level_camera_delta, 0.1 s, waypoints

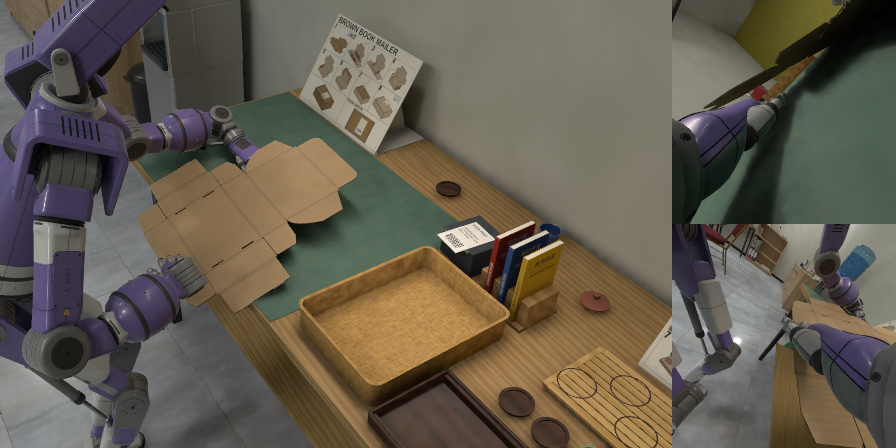R -335 1148 1211, -6 98 17, -36 -18 92, 30, tips 55 104 75, 26 143 97, 4 153 102, -18 146 97. L -173 1127 1661, 43 86 -27, -51 47 72, 28, tips 56 -104 74, 27 -140 101, 4 -153 102, -18 -145 97. Base. Camera 1894, 2 60 80, 100 -4 0

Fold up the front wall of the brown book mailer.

R498463503499500500499m500500501r500498503 L500500500500500500499t500500501i500497496m500500499r500501501 B501501500
